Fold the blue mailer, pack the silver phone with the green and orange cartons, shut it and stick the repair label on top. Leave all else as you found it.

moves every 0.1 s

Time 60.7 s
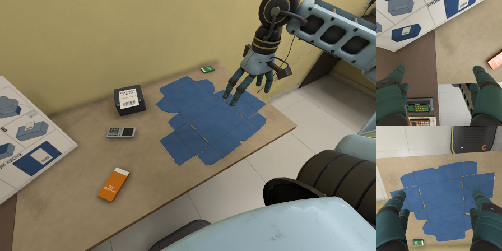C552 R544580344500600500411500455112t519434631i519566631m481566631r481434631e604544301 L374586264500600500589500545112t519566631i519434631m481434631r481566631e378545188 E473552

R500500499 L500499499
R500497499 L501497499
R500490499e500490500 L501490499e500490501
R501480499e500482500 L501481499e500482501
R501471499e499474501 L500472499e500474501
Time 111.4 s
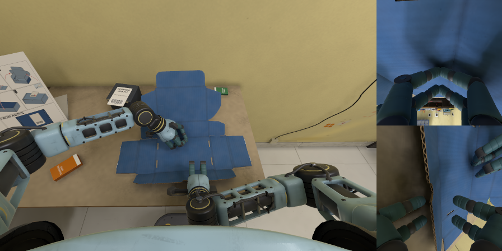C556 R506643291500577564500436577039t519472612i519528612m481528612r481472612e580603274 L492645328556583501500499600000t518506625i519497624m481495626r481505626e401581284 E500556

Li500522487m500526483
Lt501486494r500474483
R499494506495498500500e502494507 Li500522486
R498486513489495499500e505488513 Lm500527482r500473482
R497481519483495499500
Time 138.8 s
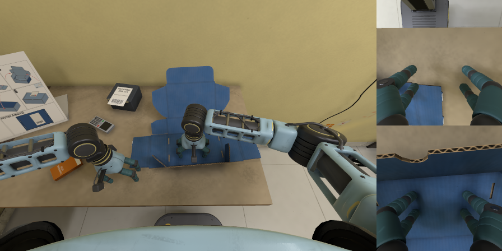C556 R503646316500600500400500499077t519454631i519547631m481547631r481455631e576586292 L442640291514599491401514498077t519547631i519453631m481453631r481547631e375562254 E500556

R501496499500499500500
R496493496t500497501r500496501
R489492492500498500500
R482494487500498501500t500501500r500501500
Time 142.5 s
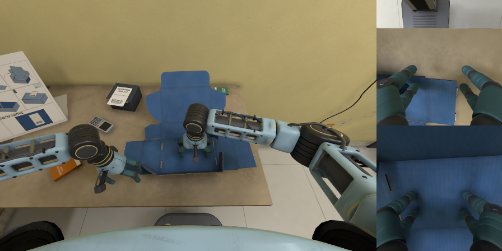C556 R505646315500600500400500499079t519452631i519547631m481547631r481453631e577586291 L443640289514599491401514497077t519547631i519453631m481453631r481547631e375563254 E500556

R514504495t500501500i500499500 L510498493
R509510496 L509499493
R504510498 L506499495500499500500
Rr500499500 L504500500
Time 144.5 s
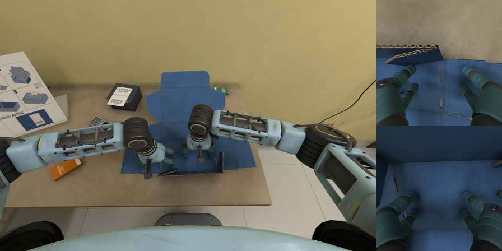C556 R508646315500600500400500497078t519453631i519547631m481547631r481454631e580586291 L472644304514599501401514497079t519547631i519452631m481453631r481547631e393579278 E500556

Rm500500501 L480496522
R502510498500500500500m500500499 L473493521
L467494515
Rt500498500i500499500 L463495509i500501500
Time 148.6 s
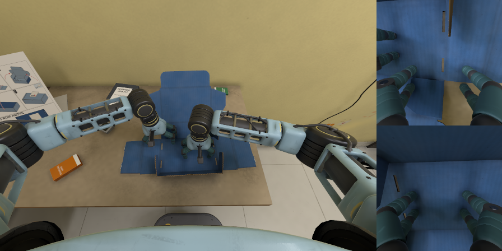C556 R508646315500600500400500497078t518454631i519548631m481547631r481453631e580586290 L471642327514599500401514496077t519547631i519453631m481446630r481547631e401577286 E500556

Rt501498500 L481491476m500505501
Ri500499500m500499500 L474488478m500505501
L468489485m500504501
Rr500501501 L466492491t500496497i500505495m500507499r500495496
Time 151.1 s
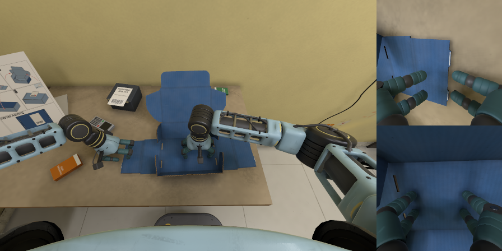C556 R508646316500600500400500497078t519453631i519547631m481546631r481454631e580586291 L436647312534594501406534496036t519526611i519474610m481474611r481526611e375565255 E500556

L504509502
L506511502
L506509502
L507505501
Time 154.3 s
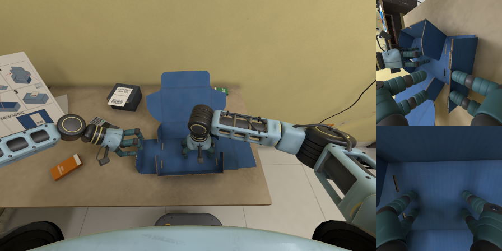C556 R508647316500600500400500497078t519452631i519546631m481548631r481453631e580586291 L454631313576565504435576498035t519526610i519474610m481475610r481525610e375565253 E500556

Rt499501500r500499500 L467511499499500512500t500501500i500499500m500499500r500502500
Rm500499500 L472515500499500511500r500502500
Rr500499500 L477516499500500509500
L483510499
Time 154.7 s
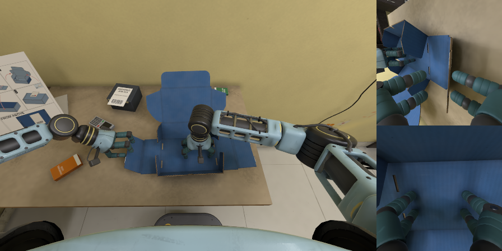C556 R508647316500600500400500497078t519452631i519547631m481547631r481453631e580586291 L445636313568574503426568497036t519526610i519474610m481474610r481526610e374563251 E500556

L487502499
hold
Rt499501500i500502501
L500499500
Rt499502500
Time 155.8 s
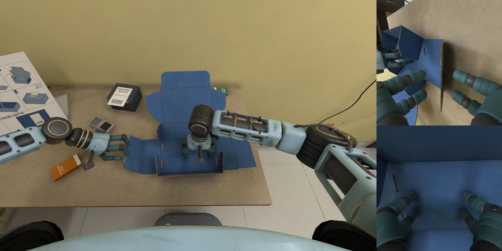C556 R508647316500600500400500497078t518453631i519547631m481547631r481453631e580586291 L441636309569572503428569497041t519529613i519472613m481472612r481528612e373560248 E500556

L498503478500500491500t500507506i500493506m500493506r500508506
L499505486500500490500t500505504i500494504
L501507494500500489500t500507506i500492507m500492507r500508507
Rt501502501i500502501 L502509499500501489500i500495505
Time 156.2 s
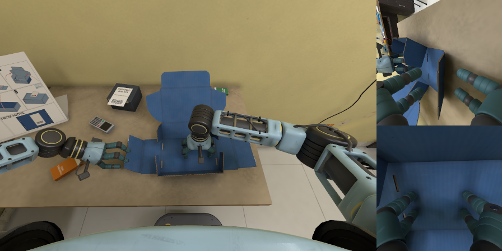C556 R508647316500600500400500497078t518453631i519547631m481547631r481453631e580586291 L441637304577564504436577497055t519536619i519464618m481465618r481536618e372558245 E500556

L504507501500500492500t500506509i500494509m500493509r500506509
Rr500499501 L508504501500500495500t500504507
L513500500t500503508i500495509m500495509r500505509
L515498500t500503505
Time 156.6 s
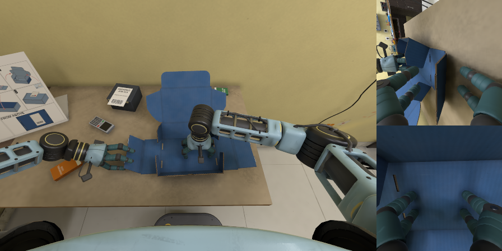C556 R508647316500600500400500497078t519453631i519547631m481547631r481453631e580586291 L443638304582558503442582497068t519542628i519458627m481457627r481542627e373561246 E500556

L521498501t500505503i500495504m500496504r500505504
L529498502
L534498502
L532497502m500499500
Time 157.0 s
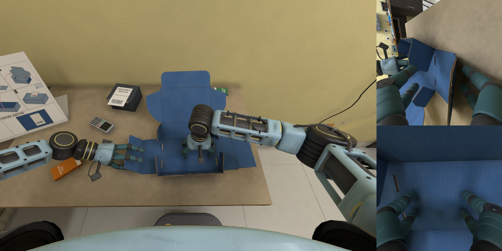C556 R508647316500600500400500497078t519453631i519547631m481547631r481453631e580586291 L451638304582558503442582497078t519547631i519453631m481454631r481547631e373564248 E500556

L525496501501500499500
Ri500502500 L517495500501500497500
L514490500501500494500r500498500
L513483500500500491500t500497501r500497500
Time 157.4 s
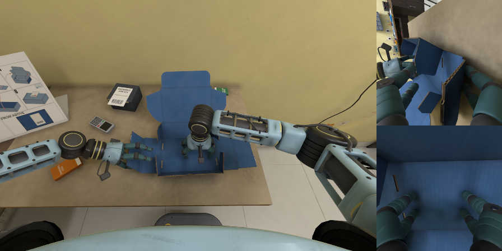C556 R508647316500600500400500497078t519453631i519547631m481547631r481453631e580586291 L458636304583556504444583498080t519549631i519453631m481453631r481550631e374566250 E500556

L514477501500500490500r500496500
L516476501500500489500
Rr500500501 L517479501500500491500t500497500r500496500
Rr500500501 L516484500500500493500i500504500m500504500r500494501
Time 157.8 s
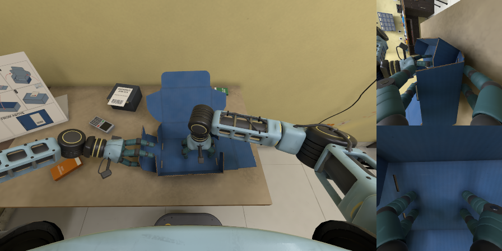C556 R508647316500600500400500497078t519453631i519547631m481547631r481453631e580586291 L462629305589546504454589498079t519548631i519453631m481453631r481548631e374566250 E500556

Rr500500501 L508494500500500497500t500494500i500510500m500510500r500490501
Rr500501500 L496505500500500502500i500509500
Rr500500499 L487516499500500506500t500495500r500492500
Rr500500499 L482525499500500510500t500497500i500504500m500501500r500495500
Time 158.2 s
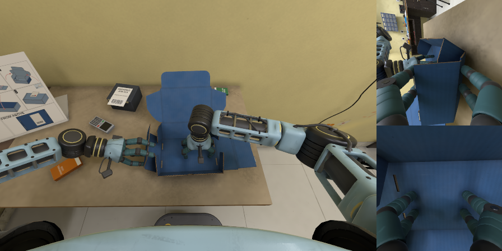C556 R508647316500600500400500497078t519453631i519547631m481547631r481453631e580586291 L462629305589546504454589498070t519544631i519457631m481460631r481544631e374566250 E500556

L473522499500500512500t500493500i500510500m500507500r500488500
L457509498499500515500t500493500i500511500m500509500r500487500
R501504498i500502501 L454485498499500520500t500492500i500513499m500512497r500486498
R501495498r500500501 L466459499498501527500t500493499i500512498m500510496r500488497
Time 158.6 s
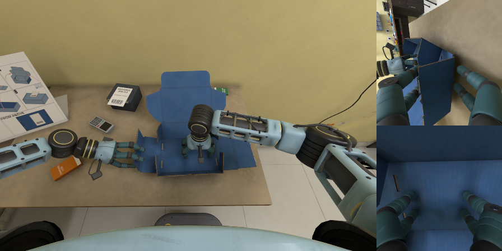C556 R508647316500600499400500497078t519453631i519547631m481547631r481453631e580586291 L450633304580560504440580498054t519537631i519466631m481468631r481533631e373560246 E500556

R501485498t500508493i500489489m500489489r500513487 L490449508496503532500i500509498m500508497r500492498
R501475498t500513485i500488487m500486485r500515485 L510456524493505535500t500507497i500490494m500489494r500511494e508510536
R501469499t500516483i500484484m500483483r500516483 L523474541489508534500t500499487i500499483m500499484r500500483
R500468500t500512486i500487486m500488487r500511487 L529492554486510533500t500494482i500500483
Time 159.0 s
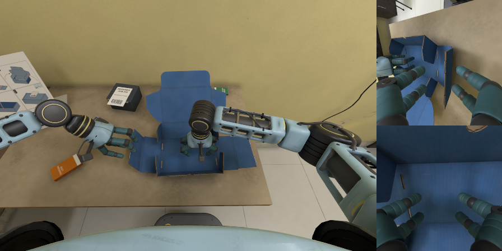C556 R508640315500600500400500497053t518467619i519536620m481534619r481467618e581584291 L449620309554584494416554497053t519537627i519468625m481468624r481533625e374560253 E500556

R501469501t500509491i500490490m500491491r500509491 L533503559483512531500t500491485i500506486m500505487r500494486
R504470499t500508495i500491493m500492495r500508495 L536509558481513531500t500493490i500506491m500506492r500494491
R507475498t500501500i500498499m500499500r500501500 L534509546484511526500t500496497i500501499m500501499r500499499
Rt500506497i500489495m500490495r500510495 L523506527t500492496i500511495m500511495r500489495
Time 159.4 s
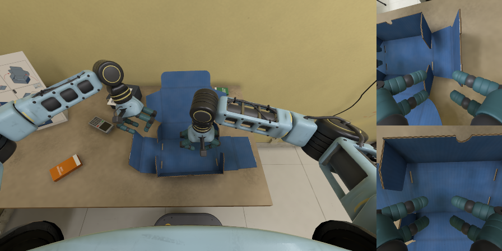C556 R509630314500600500400500497032t519477610i519525611m481524611r481476610e582580292 L458622327522593470403524502035t519526611i519474611m481475611r481525611e397570285 E500556

Rt500502499i500498499m500499499r500503499 L512502510497503509500t500497498i500502498m500502498r500498498
Ri500498499m500499499r500502499
Ri500501500m500501500 Lt500501500i500499500m500499500r500501500
hold
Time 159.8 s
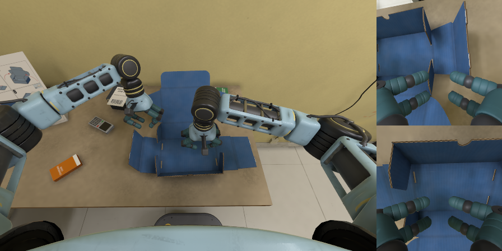C556 R510628314500600500400500497026t519479609i519521609m481522609r481480609e583580292 L461623330514593467401516504029t519523609i519477609m481478609r481522609e403570290 E500556

Lt500499500
R506498499 L505503502499501501500
R522495496500499500500 L517513510496503504500
R537493495 L526521515495504507500
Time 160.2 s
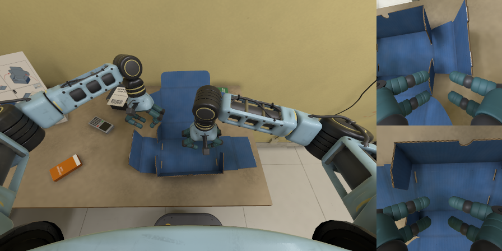C556 R511628314500600500400500497026t519479609i519521609m481521609r481479609e584580292 L462624331513593465401515504027t519522609i519478609m481478609r481522609e406570292 E500556

R543495495500499500500 L524518513496503507500
R540499496 L516510507
R534502495 L505503501
R527502495
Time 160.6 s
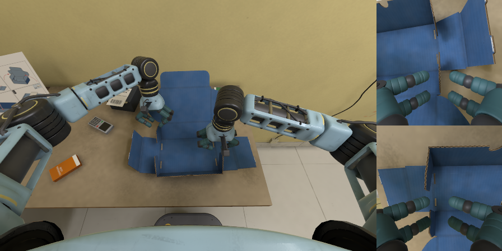C556 R524627313499600500400499496026t519479609i519521609m481521609r481479609e595577285 L468629334506592461401510507027t519522609i519478609m481478609r481522609e416571296 E500556

R518502496
hold
hold
hold
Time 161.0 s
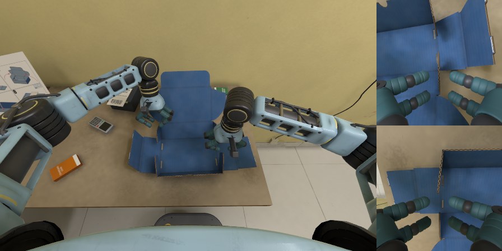C556 R529628312500600500400500496026t519479609i519521609m481521609r481479609e599577283 L468629335506592462401510507027t519522609i519478609m481478609r481522609e416571297 E500556

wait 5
L499499499
hold
hold
hold
L502511496497499500500i500501500m500501500r500499500
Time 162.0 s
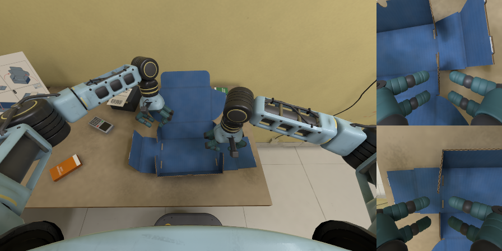C556 R529628312500600500400500496026t519479609i519521609m481521609r481479609e599577283 L468629335506592462401510507027t519522609i519478609m481478609r481522609e416571296 E500556

L504521493495498501500t500497498i500505497m500505497r500495497
R500499499 L504527490495498501500t500498499i500503498m500503498r500497498
L503525489t500494497i500509495m500509495r500491495
L502518491t500496502i500504502m500503502r500497502
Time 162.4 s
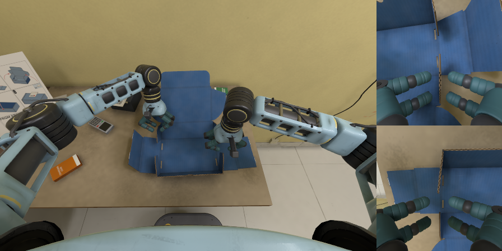C556 R529627312500600500400500496026t519479609i519521609m481521609r481479609e599577283 L469636332506590457400509504020t519519607i519482607m481482607r481518607e418575296 E500556

L501511493i500503502m500503502r500497502
Lt500497502i500502503m500502503r500498503
Lt500495500i500504501m500504501r500496501
Lt500495500i500505501m500504501r500496501
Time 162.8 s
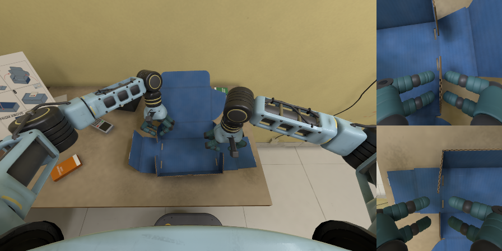C556 R529627312500600500400500496026t519479609i519521609m481521609r481479609e599577283 L469639331506590457400509504011t519514609i519486609m481486609r481514609e418576295 E500556

Lt500495500i500505500m500505500r500495500
Lt500495500i500505500m500505500r500495500
L500500499501500500500t500495500i500505500m500505500r500495500
L500500497506499501500t500495500i500505500m500505500r500499500
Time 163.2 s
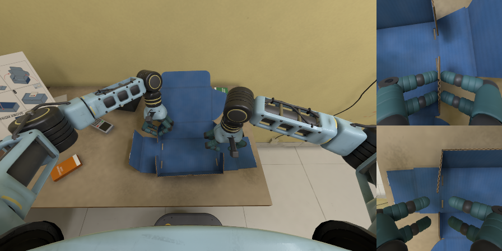C556 R529627312500600500400500496026t519479609i519521609m481521609r481479609e599577283 L469639331506590457400509504000t519508609i519492609m481492609r481509609e418576295 E500556

L500500494511499502500t500498498i500504497m500504497r500496497
L500501490517498502500t500494493i500511490m500510491r500489490
L500502488520498502500t500490489i500517483m500516484r500483484
L501502488523498502500t500489490i500517484m500516484r500483484e471496487
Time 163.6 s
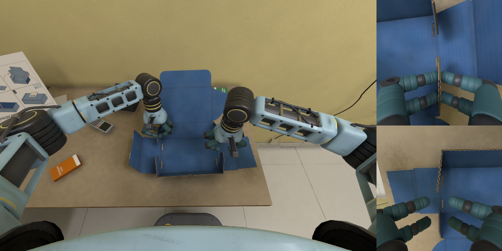C556 R529627312500600500400500496026t519479609i519521609m481521609r481479609e599577283 L469639329505596473400506504000t519507607i519494608m481494608r481507608e411576292 E500556

L502502488525498502500
L502503488526498502500t500490492i500515486m500515486r500484486
L502504487525497502500
L502505488524497501500
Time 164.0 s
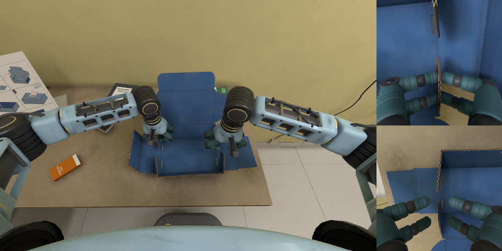C556 R529627312500600500400500496026t519479609i519521609m481521609r481479609e599577283 L470640326502600502400502502000t519506607i519494607m481494608r481506608e402575288 E500556

L502505489523497501500
L501506490521498501500
L501505491519498501500
L501504494513499501500
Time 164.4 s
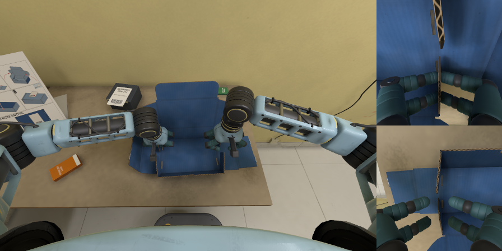C556 R529627312500600500400500496026t519479609i519521609m481521609r481479609e600577283 L470642324500596527400500500000t519506607i519494607m481494608r481506608e399576284 E500556

hold
hold
R500500499
hold
hold
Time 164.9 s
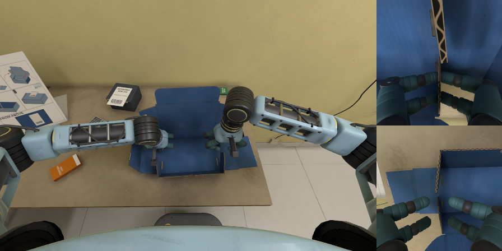C556 R529627312500600500400500496026t519479609i519521609m481521609r481479609e599577283 L470642323500595532400500499000t519506607i519494607m481494608r481506608e398577284 E500556

R501508501t500501499i500498499m500499499r500502499
R501517504500499500500t500503498i500496498m500496498r500504498
R501525504t500501500i500499500m500499500r500501500
R501527503501499500500t500502500i500497499m500497499r500503499
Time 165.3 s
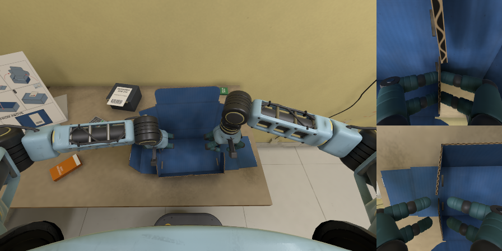C556 R529633313500600499400500495022t519481608i519519608m481519608r481481608e599578283 L470642323500595532400500499000t519506607i519494607m481494608r481506608e398577284 E500556

R501528501501499500500t500499501i500501501m500501501r500499501
R501526500501499500500t500501500i500498500m500498500r500502500
R500519499t500500501i500501501m500500501r500499501
hold
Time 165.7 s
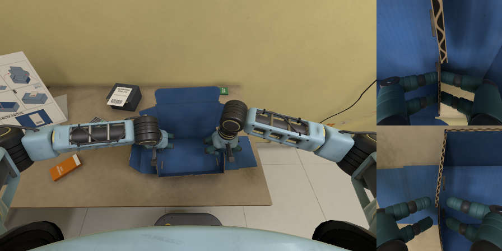C556 R529641314500600500400500494021t519481609i519518608m481519608r481482608e598581281 L470642323500595532400500499000t519506607i519494607m481494608r481506608e398577284 E500556

hold
Rt500505500i500495500m500496500r500505500
Ri500495500r500505500
Rt500505500m500495500
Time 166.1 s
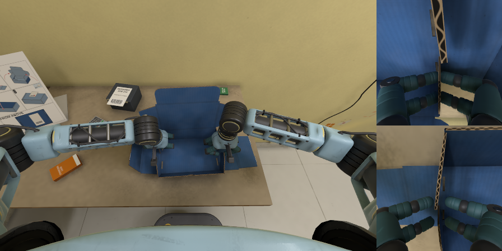C556 R529641314500600500400500494014t519485609i519515609m481516609r481485609e598581281 L470642323500595532400500499000t519506607i519494607m481494608r481506608e398577284 E500556

R499500500t500505500i500495500m500495500r500505500 Lt500491493i500515487m500515485r500485485
Rt500505500i500495500m500496500r500505500
Rt500505500i500495500m500495500r500505500
R500499499t500505500i500495500m500495500r500505500
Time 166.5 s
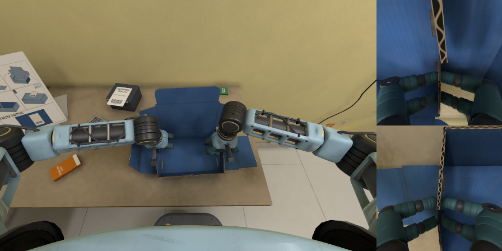C556 R529641314500600500400500494003t519491609i519510609m481511609r481490609e598581281 L470642323500595532400500499000t519506607i519494607m481494607r481506607e398577284 E500556

Rt500505500i500495500r500505500 L500500499
Rt500501499i500498500m500495500r500505500
Rt500501499i500499499m500499499r500501499
Rt500502497i500496497m500497497r500502497
Rt500503498r500503497
Rr500503497
R499500499
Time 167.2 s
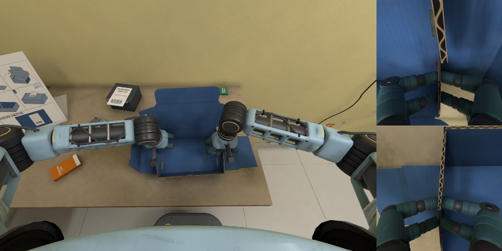C556 R529641314500600500400500494000t519493609i519508609m481508608r481493609e598581281 L470642323500595532400500499000t519506607i519494607m481494607r481506607e398577284 E500556

R498499499
hold
R498499499
R498500499
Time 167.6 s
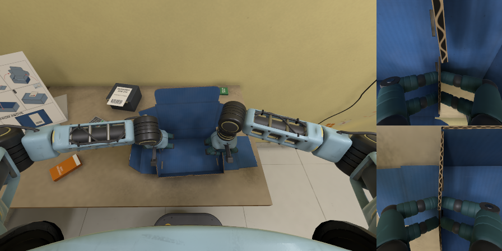C556 R529641314500600500400500494000t519493609i519508609m481508608r481493608e598581281 L470642323500595532400500499000t519506607i519494607m481494607r481506607e398577284 E500556

R498500499
hold
hold
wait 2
R499502500
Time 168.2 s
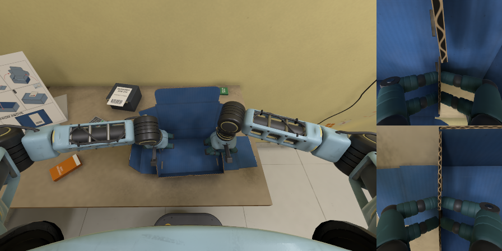C556 R528641314500600500400500494000t519493609i519508609m481508608r481493608e597582282 L470642323500595532400500499000t519506607i519494607m481494607r481506607e398577284 E500556

R499504501
R499508502
R500511503
R500514503
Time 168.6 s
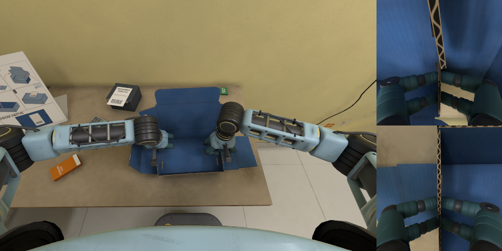C556 R528643315500600500400500494000t519493608i519508608m481508607r481493607e597582282 L470643323500595532400500499000t519506607i519494607m481494607r481506607e398577284 E500556

R500515503
R500515502
R500514502
R500513501
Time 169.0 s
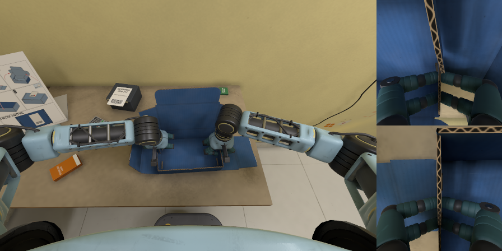C556 R528647316500600500400500494000t519493608i519508608m481508607r481493607e596583282 L470643323500595532400500499000t519506607i519494607m481494607r481506607e398577284 E500556

R500511501
R500509500
Ri500497498m500498500r500502500
hold
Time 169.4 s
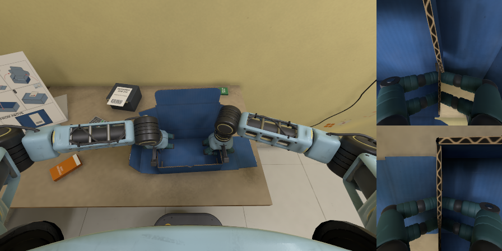C556 R528649317500600501400500494000t519493608i519508608m481508607r481493607e595584282 L470643323500595533400500499000t519506607i519494607m481494607r481506607e398577284 E500556

hold
R501503498t500503498i500495496m500496499r500503499 Lt500493495i500512490m500512488r500488489
Rt500507495i500489492m500491495r500509495 Lt500498499i500504497m500505497r500496497
Rt500511491i500484486m500485489r500515489 Lt500501500i500499500m500499500r500501500
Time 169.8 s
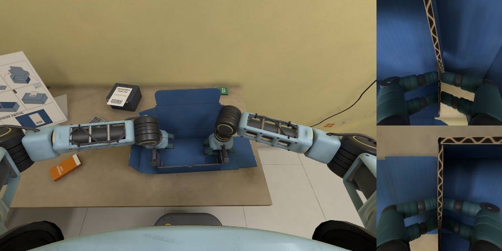C556 R528649317500600501400500494000t519494608i519507607m481507607r481494607e595584282 L470643323500595532400500499000t519507608i519493608m481493608r481507608e398577284 E500556

Ri500483485m500485487r500516487 Lt500503500i500497500m500497500r500503500
Rr500515488 Lt500505500i500495500m500495500r500505500
Lt500515500i500483500m500483500r500517500
Lt500527509i500471510m500470510r500529510
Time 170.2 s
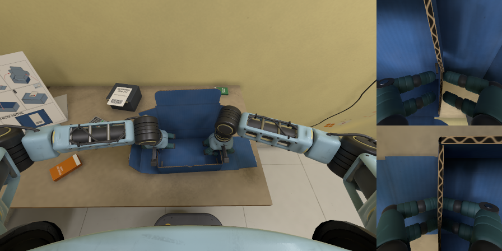C556 R528649317500600501400500494000t519494607i519507607m481507607r481494607e595584282 L470643323500595532400500499018t519518609i519483609m481483608r481517608e398577284 E500556

R500502498 Lt500530520i500464523m500463523r500536523
Lt500530521i500466521m500466521r500533521
Lm500478513
Lt500510505r500511504
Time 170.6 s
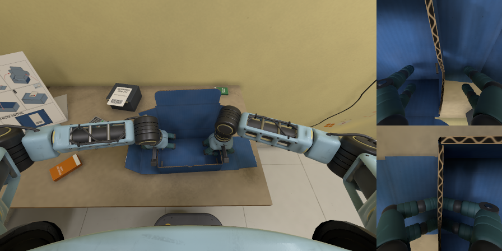C556 R528649317500600501400500494000t519494607i519507607m481507607r481494607e595584282 L470642323500595532400500499088t519551631i519447631m481447631r481553631e398577284 E500556

Lt500508501
Lt500507500i500499500
Lt500506500
hold
hold
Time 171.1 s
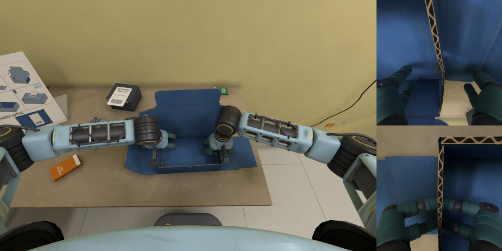C556 R528649317500600500400500494000t519494607i519507607m481507607r481494607e595584282 L470642323500595532400500499097t519559632i519445631m481445631r481555631e398577284 E500556

L500498499t500499500
R500503498 L500489496
R500505498 L500478492t500498499
R500506498 L499470487t500498499
